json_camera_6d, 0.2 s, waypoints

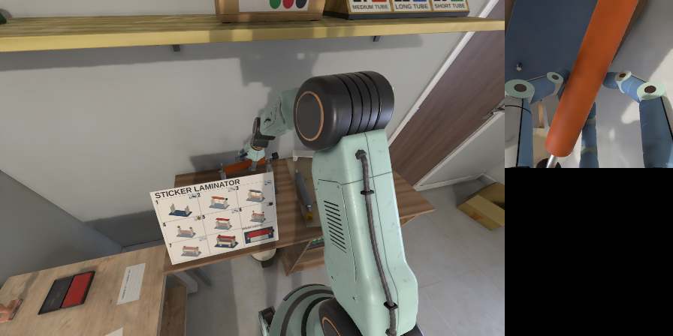R -15 -30 804, -23 42 88, -15 -91 40, 40, tips 0 -32 149, 22 13 147, -22 13 147. Base. Camera 715, 0 -69 -72
{"arm": {"position": [-0.015, -0.030, 0.804], "rotation": [-0.961, 0.038, -0.273, -0.148, -0.906, 0.397], "gripper": 0.040, "thumb": [0.000, -0.032, 0.149], "index": [0.022, 0.013, 0.147], "middle": [-0.022, 0.013, 0.147]}, "base": [0.000, 0.000, 0.000]}

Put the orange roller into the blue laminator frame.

{"arm": {"position": [-0.011, -0.024, 0.809], "rotation": [-0.951, 0.001, -0.309, -0.131, -0.907, 0.400], "gripper": 0.024, "thumb": [0.000, -0.024, 0.146], "index": [0.022, 0.012, 0.147], "middle": [-0.021, 0.012, 0.146]}, "base": [0.000, 0.000, 0.000]}
